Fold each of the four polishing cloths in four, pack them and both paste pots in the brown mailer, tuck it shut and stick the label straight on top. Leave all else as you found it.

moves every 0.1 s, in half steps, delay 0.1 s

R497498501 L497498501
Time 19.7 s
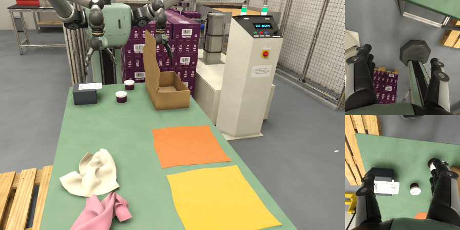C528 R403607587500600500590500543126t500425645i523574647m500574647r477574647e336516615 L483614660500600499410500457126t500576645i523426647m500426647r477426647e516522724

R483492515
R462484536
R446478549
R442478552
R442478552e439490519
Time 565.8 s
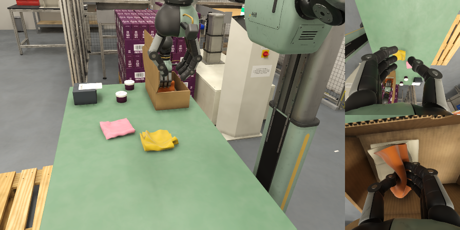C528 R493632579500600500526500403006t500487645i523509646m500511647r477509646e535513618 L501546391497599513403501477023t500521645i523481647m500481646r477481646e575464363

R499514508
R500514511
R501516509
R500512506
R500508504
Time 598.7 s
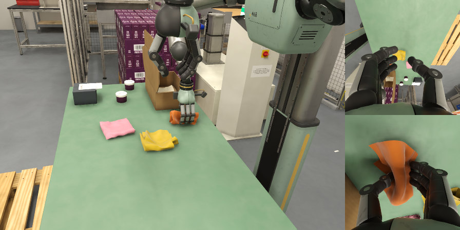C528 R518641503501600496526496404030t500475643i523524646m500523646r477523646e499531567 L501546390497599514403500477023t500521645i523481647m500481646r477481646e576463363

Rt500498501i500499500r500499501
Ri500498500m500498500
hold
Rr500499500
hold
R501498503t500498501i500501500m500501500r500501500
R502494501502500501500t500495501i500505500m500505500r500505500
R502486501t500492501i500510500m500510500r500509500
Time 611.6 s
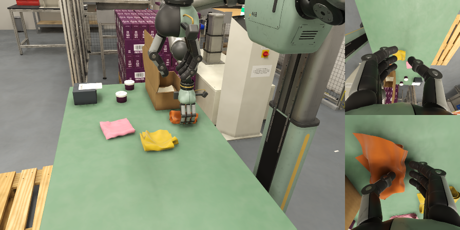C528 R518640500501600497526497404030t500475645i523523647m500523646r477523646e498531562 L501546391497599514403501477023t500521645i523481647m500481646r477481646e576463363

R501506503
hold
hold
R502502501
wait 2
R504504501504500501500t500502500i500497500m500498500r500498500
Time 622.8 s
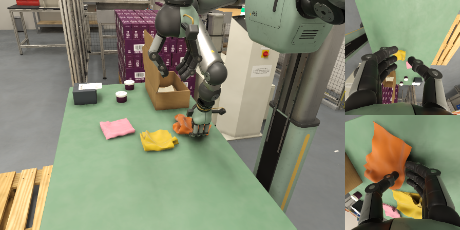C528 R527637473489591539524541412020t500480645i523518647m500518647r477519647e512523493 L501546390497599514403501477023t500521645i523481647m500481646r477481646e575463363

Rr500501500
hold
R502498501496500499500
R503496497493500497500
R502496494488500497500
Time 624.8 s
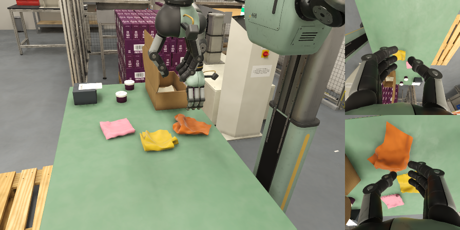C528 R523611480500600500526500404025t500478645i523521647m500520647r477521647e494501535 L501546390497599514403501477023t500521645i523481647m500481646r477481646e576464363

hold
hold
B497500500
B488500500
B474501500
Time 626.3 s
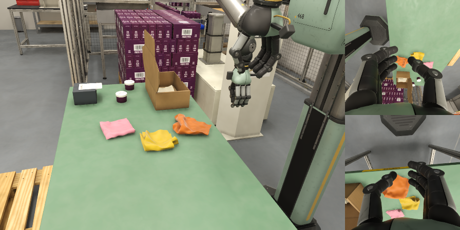C528 R570611491499600500526500404025t500478645i523521647m500520647r477521647e540501545 L549545401497599514403500477023t500521645i523481647m500481646r477481646e621464373

hold
hold
hold
hold
hold
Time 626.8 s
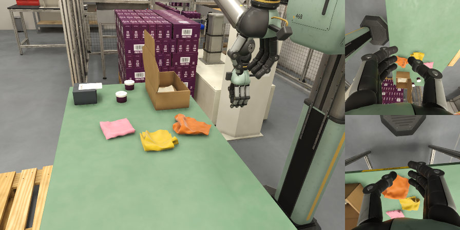C528 R569612490500600500526500404025t500478645i523521647m500520647r477521647e541501545 L547546400497599514403501477023t500521645i523481647m500481646r477481646e623464373

hold
hold
hold
hold
Lt500504502i500493502m500496502r500493502
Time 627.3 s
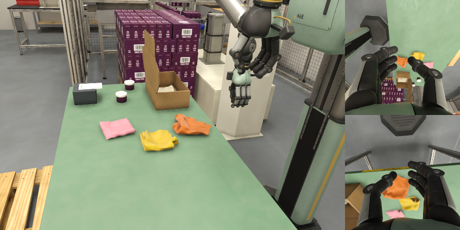C528 R570612490500600500526500404025t500478645i523521647m500520647r477521647e541501545 L548546401497599514403501477023t500521645i523481647m500481646r477481646e623464373

Lt500519506i500470504m500481505r500470505
Lt500536505i500441497m500462504r500441498
Lt500548499i500435488m500455499r500435488
Lt500538496i500450483m500463495r500452483
Lr500475486
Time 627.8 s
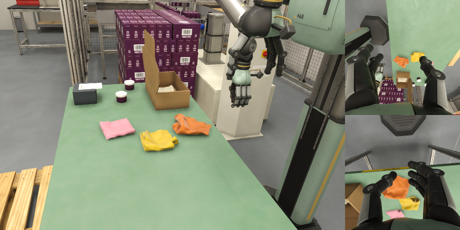C528 R570612490500600500526500404025t500478645i523521647m500520647r477521647e541501545 L548546401497599514403500477099t500558650i523420644m500441651r477420645e623464373

Lt500514496i500487491r500488491
Lt500507497i500490492r500489492
Lt500503499m500500499
R500498506 L503504510500498500500t500497499m500504500
R493496512500498500500 L501516520498494499500t500493499m500508500
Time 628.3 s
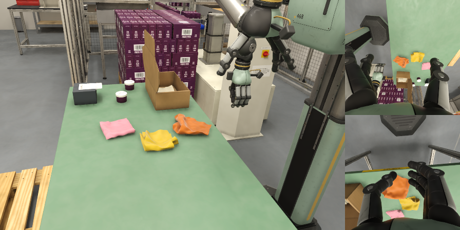C528 R570612491500600500526500404025t500478645i523521647m500520647r477521647e541501545 L548546401497599514403501476126t500574645i523398629m500428646r477398630e623464373

R486494520500496500500 L499530534496490499500t500490499m500510500
R481494525500494500500 L497538544496488499500t500490500m500510500
R478494528500492500500 L497544551496486499500t500491500m500510500
R478492528500492500500 L499546551494484500500t500492500m500511500
R479492526500494500500 L500542549496484500500t500493500m500511500
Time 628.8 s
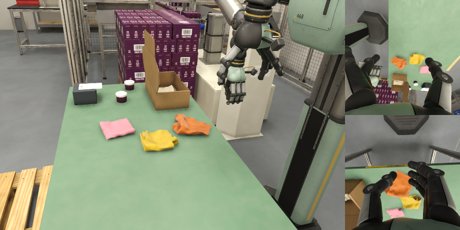C528 R564610497500600500532500405025t500478645i523521647m500520647r477521647e541499553 L547557412498600509407501464099t500561645i523397629m500444647r477398629e616468375

R479494526500494500500 L500542549496486499500t500494500m500511500
R477494525500494500500 L500544549496486499500t500493500m500511500
R474494526499494502500 L499546551496484499500t500493499m500512500
R474494526499494502500 L499544551496484499500t500492499m500512500e456514530
R475494524500492500500e504486521 L499542551496486499500t500491500m500512500
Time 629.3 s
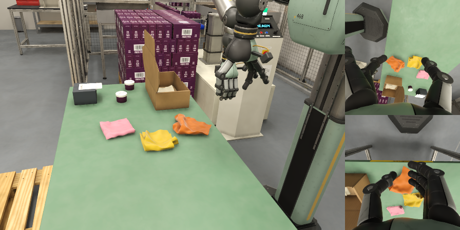C528 R558609503500600500537500407025t500478645i523521647m500520647r477521647e541497562 L546570425498600506413501451072t500551645i523397629m500461647r477398629e605472380

R475494524500492500500e505486519 L499542551494486500500t500491500m500512500
R476494523500494500500e505492526 L499542551496486499500t500491500m500512500
R474494522500494500500 L499542551496484499500t500491500m500511500
R474494522502494501500 L500540549496484499500t500491500m500505500
R474494522502492501500 L501540550496484499500t500490500m500504500
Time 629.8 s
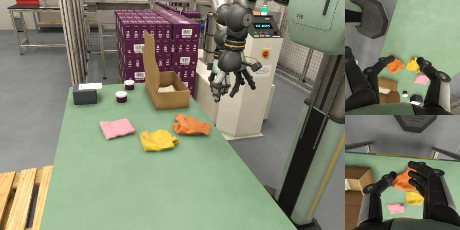C528 R551608509500600500543500410025t500478645i523521647m500520647r477521647e542494568 L545581438500600501420500440047t500541645i523397629m500476647r477398629e595476388

R474496522500492500500 L499540551497484501500t500488500
R473496519500492500500 L500540554499484502500t500488500
R473494519500492500500 L500540554500484500500t500497500m500503500
R473494519500490500500e504514527 L502538555500484500500t500492498i500503503m500514496r500503502
R475496520499490502500e504518527 L500536554499484502500t500498500i500500501m500500499r500499500
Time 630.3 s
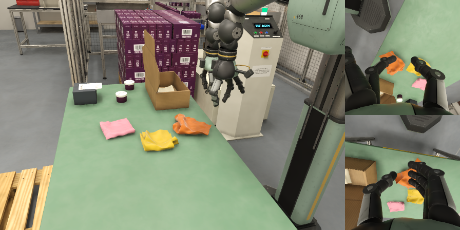C528 R543606514501600500550499413025t500478645i523521647m500520647r477521647e544493574 L545593452500600500430500428031t500529645i523397629m500480647r477398629e584485398

R473496519501490503500e503508519 L502536555500482500500t500495500m500497500
R471496519502490501500e503500510 L502536555500482500500i500499499m500493502
R473496515500492500500e503496508 L503534553499484502500
R473494515500492500500 L502534555501484503500
R473496515500490500500 L503536553502484501500
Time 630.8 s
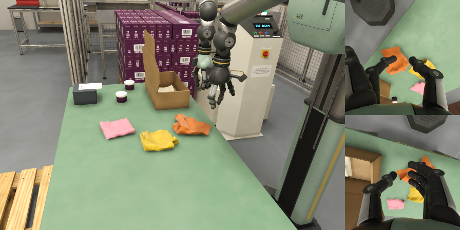C528 R535606519500600500557500418025t500478645i523521647m500520647r477521647e545494580 L544603467500600499443499418026t500524645i523399630m500479647r477398629e577493410

R471496514500490500500 L501538552500482500500
R470498511502492501500 L501540550499482502500
R468498509502490501500 L501544550499482502500e484534550
R469498507499490502500 L501546546502482501500
R470500505499490502500 L501546541502484501500
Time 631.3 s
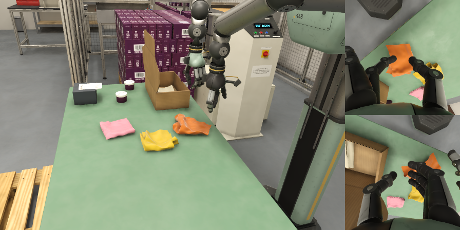C528 R526605522500600500565500424025t500478645i523521647m500520647r477521647e546493581 L544614482500600499458499409026t500523645i523399630m500479647r477398629e572503423

R471500503500490500500 L503550540500484500500
R470500501500490500500 L502554538499484502500
R474500500502492501500 L500546526499488502500
R481500499502494501500 L501534518502490501500
R488498497499496502500 L503520510502494501500
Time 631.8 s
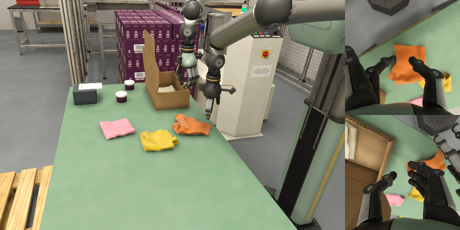C528 R517606524500600500571500430025t500478645i523521647m500520647r477521647e545494579 L543628492500600499471499404026t500523645i523399630m500479647r477398629e571515435

hold
hold
hold
hold
hold
R504498495 L503498497
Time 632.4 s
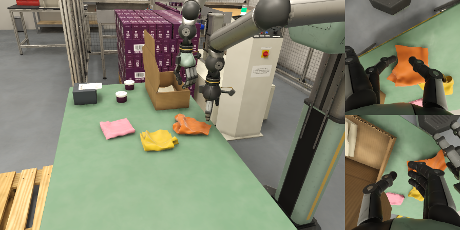C528 R516606523500600499572500431025t500478645i523521647m500520647r477521647e545494579 L543630492500600500472500404026t500523645i523399630m500479647r477398629e571518436

L504498495
hold
R503496497
hold
R503498499 Lt500498500m500502500
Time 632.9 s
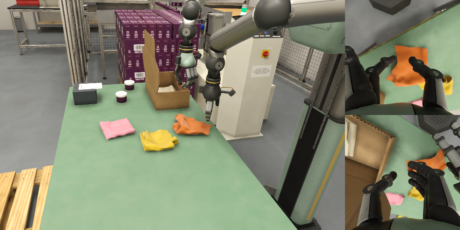C528 R516606523500600500572500431025t500478645i523521647m500520647r477521647e545494578 L544630492500600500472500404026t500523645i523399630m500479647r477398629e571518435

L503502499i500499499m500503499
L504508500t500492498i500501500m500512496r500503503
L506514500500502500500t500498500i500499499m500501500r500499500
L506518500t500495498i500499499m500507498r500502502
L506520500500502500500t500501501m500495502r500499499
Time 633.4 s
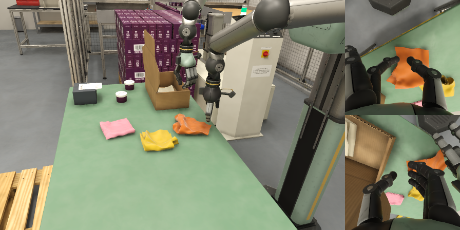C528 R516606523500600500572500431025t500478645i523521647m500520647r477521647e545494578 L544632492500600500472500404016t500519644i523401633m500485645r477397629e571519436

L507520499i500496496
L507518499500502500500t500502501
L507518499
L504514500499502502500i500498498
L504510500
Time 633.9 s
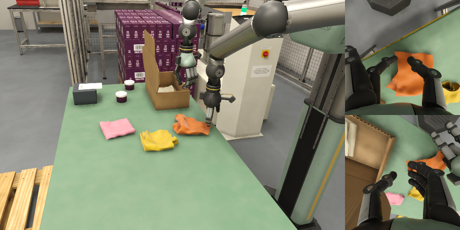C528 R516606523500600500572500431025t500478645i523521647m500520647r477521647e545494578 L545638493500600499470500405020t500520645i523401632m500482646r477399631e571523438

L504504500502502501500
hold
L503498497500500500500i500497498
hold
L503500499i500496496
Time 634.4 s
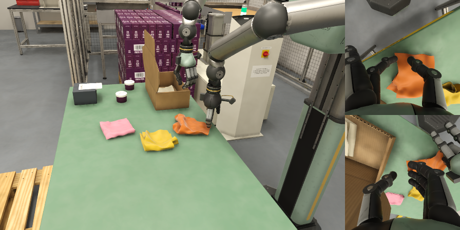C528 R516606523500600500572500431025t500478645i523521647m500520647r477521647e545494578 L545639493500600500469500405020t500520645i523401633m500481647r477399631e572524438

L503502499i500497497
L503506499
L503508499e503518499
L503508499e505524498
L501506498e504516501
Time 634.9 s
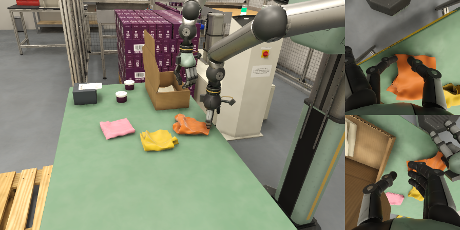C528 R516606523500600500572500431025t500478645i523521647m500520647r477521647e545494579 L545641493500600500469500405020t500520645i523398629m500481647r477399631e572526438

L501506496
hold
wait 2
Lt500497500m500502501
Lt500495500m500504500
hold
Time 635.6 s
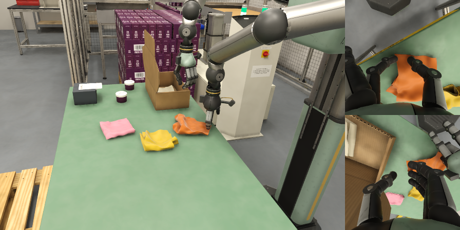C528 R516606523500600500572500431025t500478645i523521647m500520647r477521647e545494578 L545641493500600500469500405020t500520645i523398629m500482646r477399631e572528437

Lt500495500m500504500
Lt500496500m500503501
Lt500496500m500503501
Lt500496500m500504500
Lt500496500m500504500
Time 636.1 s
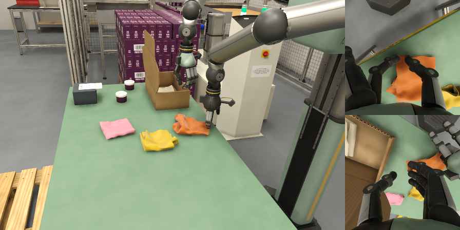C528 R516606523500600500572500431025t500478645i523521647m500520647r477521647e545494578 L545641493500600500469500405008t500514645i523398629m500487646r477399631e572528437

Lt500496500m500504500
Lt500496500m500504500
Lt500496500m500504500
Lt500496500m500504500
Lt500496500m500504500
Lt500495500m500505500
Lt500499500m500501500
Lt500489495i500502502m500517492r500500499
Lt500479488i500506505m500531481r500503502
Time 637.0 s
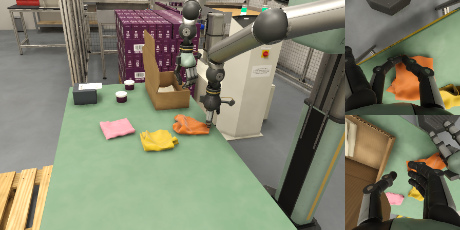C528 R516606523500600500572500431025t500478645i523521647m500520647r477521647e545494578 L545641493500600500469500405000t500507646i523398629m500493647r477399631e572527437

Lt500472482m500540470r500506505
Li500506505m500537472r500506504
Li500506505r500504503
Li500507505r500503502
Li500507505r500501501
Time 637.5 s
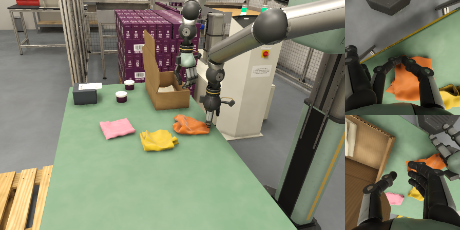C528 R516606523500600500572500431025t500478645i523521647m500520647r477521647e545494578 L545641492500600500469500405000t500505644i523406636m500495646r477410640e572528437

Li500507504
Li500507504
hold
Li500506503
hold
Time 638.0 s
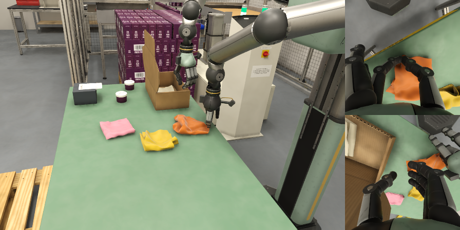C528 R516606523500600500572500431025t500478645i523521647m500520647r477521647e545494579 L545641492500600500469500405000t500505644i523417643m500495646r477411640e572528437

L503500499i500504502
L503496499500502500500i500504502
L501488496500504500500
L502480494500506500500
L501476492500506500500
L501476492500506500500
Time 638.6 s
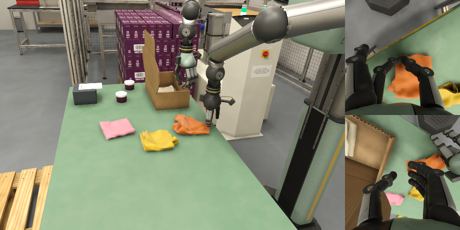C528 R516606523500600500572500431025t500478645i523521647m500520647r477521647e545494579 L545639492500600499466500406000t500505644i523422645m500495646r477411640e572525436

L502478494500506500500
L501484496
L501490496500502500500
hold
hold
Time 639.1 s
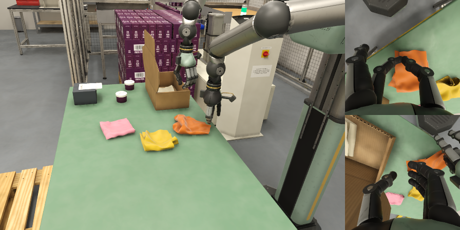C528 R516606523500600500572500431025t500478645i523521647m500520647r477521647e545494579 L545635491500600499463499407000t500505644i523422645m500495646r477411640e571523435

L503498499t500480488i500505502m500531479r500504502
Lt500486492i500507503m500523487r500506504
L503498499502500501500t500489493i500503501m500519489r500503502
L502498501503498499500t500501497i500488494m500505495r500494496
L502500501503498499500t500514500i500475485m500489500r500485489
L503500503504496500500t500518500i500479488m500483501r500488491
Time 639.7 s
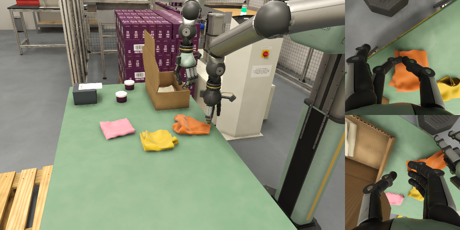C528 R516606523500600500572500431025t500478645i523521647m500520647r477521647e545494579 L545635491501600500464501407000t500508644i523420644m500494645r477412641e571523434

L503502503507496499500i500487491r500490492
L504502501505496498500t500509500i500491493m500491501
L504504500505496498500t500503500i500493494
L503506499505496498500t500500501i500495496m500501500
L503510499505496498500m500501500
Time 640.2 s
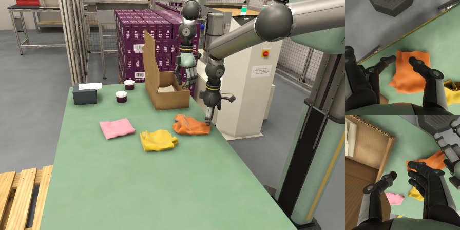C528 R516606523500600500572500431025t500478645i523521647m500520647r477521647e545494579 L545636492503600506467506406027t500523644i523398630m500478647r477404635e572525431

L503514499504496500500
L503514499t500499500m500501500
L503512499502498501500t500499500
L503508499t500499500
L503502499502500501500t500498500m500501500
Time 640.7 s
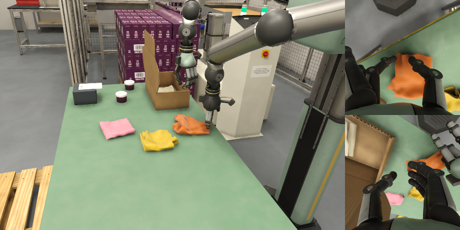C528 R516606523500600500572500431025t500478645i523521647m500520647r477521647e545494579 L545639492503600508470509405025t500522645i523397629m500480647r477404635e573527431

hold
Lt500499500
hold
L503500499
L503504499
L503506499
L503506499
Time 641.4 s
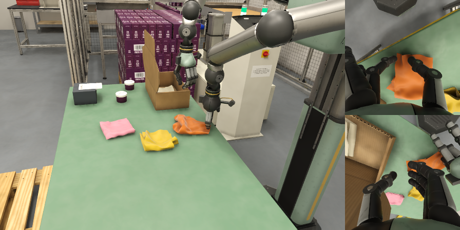C528 R516606523500600500572500431025t500478645i523521647m500520647r477521647e545494579 L545640492503600509469509405023t500521645i523397629m500480647r477404635e573528431

L503506497
L503508497
L504510500
L504510500501500498500t500502501
L504508500
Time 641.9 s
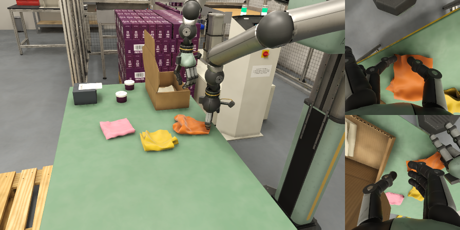C528 R517606523500600500572500431025t500478645i523521647m500520647r477521647e545494578 L545641492502600508469509405021t500519644i523397629m500480647r477404635e573529431

Lt500503502
hold
L504508500500500500500
L504508501495500502500t500504503
L504506501492500503500
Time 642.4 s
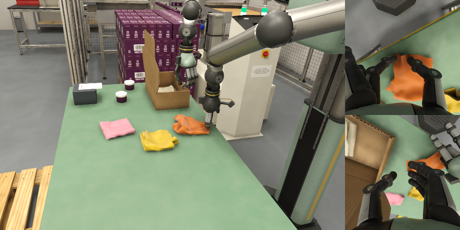C528 R516606523500600500572500431025t500478645i523521647m500520647r477521647e545494578 L545641492502600507470507405021t500519644i523397629m500480647r477404635e573529432

L504506500490500503500t500505503
L503506499
hold
L501506496500500500500t500505501
hold
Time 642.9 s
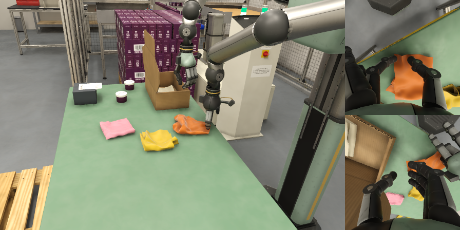C528 R516606523500600499572500431025t500478645i523521647m500520647r477521647e545494578 L545641493500600501470501405022t500520646i523397629m500480647r477404635e573528436

hold
hold
Lt500497500m500504500r500494494
L504506495t500495500m500505500
Lt500495500m500505500
Lt500495500m500505500
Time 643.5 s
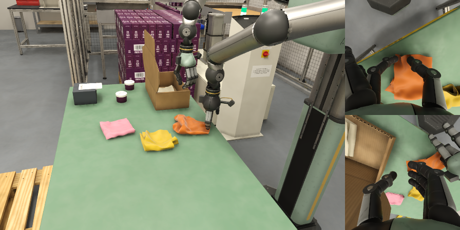C528 R516606523500600500572500431025t500478645i523521647m500520647r477521647e545494578 L544641492500600501470501405016t500518645i523397629m500484647r477403634e573528436

Lt500496500m500505500
Lt500496500m500505500
Lt500496500m500505500
Lm500505500
Lt500497501m500504500
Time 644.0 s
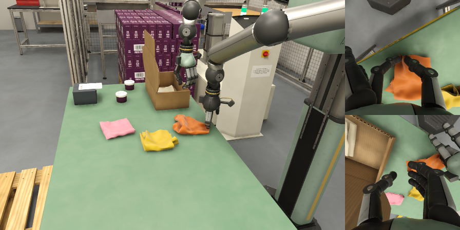C528 R516606523500600500572500431025t500478645i523521647m500520647r477521647e545494578 L544641492500600501470501405002t500512644i523397629m500491646r477402633e573528436

Lt500497501m500505500
Lt500501501m500505500
Lm500506500
Lt500495498m500508496
Lt500484493i500505504m500523487r500498498
Lt500474486i500506505m500535475r500501501
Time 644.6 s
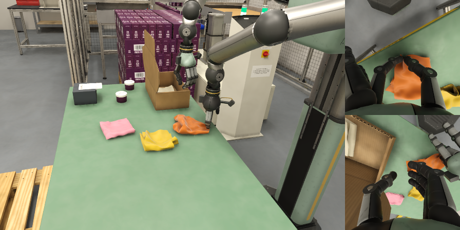C528 R516606523500600499572500431025t500478645i523521647m500520647r477521647e545494579 L544641492500600501470501405000t500512645i523397629m500494647r477402633e573528436

Lt500471484i500506505m500539471r500504503
Lt500472484i500506505r500505503
Li500506505r500505504
Li500507505r500507504
Li500507504r500507504
